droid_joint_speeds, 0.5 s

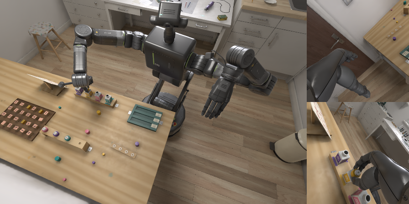R joints 121 46 -118 92 98 -115 172, 463 -361 99, 2 -3 -100, -67 -74 1, 19, tips 15 29 124, 23 63 125, 6 63 124, -10 43 55, -22 42 50. L joints 156 79 -93 118 101 -103 40, 349 352 335, 0 0 -100, -100 0 0, 96, tips 15 12 123, 21 -106 124, 4 -106 125, -13 -107 122, -28 -104 102. Torso joints 192. Base. Camera 793 308 901, -48 -25 -84, -50 87 2

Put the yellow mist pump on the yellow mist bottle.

[0.15, -0.01, -0.15, 0.11, -0.02, 0.11, -0.14, 0.77, -0.008, -0.040, 0.012, 0.004, 0.025, 0.008, 0.000, 0.016, 0.006, 0.000, 0.000, 0.000, 0.000, 0.000, 0.000, 0.01, -0.01, 0.01, -0.01, 0.01, -0.01, 0.00, 0.00, 0.000, 0.000, 0.000, 0.000, 0.000, 0.000, 0.000, 0.000, 0.000, 0.000, 0.000, 0.000, 0.000, 0.000, 0.000, -0.006, 0.000, 0.000, 0.000]
